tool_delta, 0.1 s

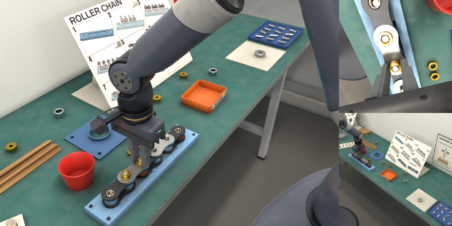R -66 529 525, 1 100 -1, -81 1 59, 20. Base. Camera 593, 0 61 80, 100 0 0

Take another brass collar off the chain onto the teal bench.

R498501497500500500490
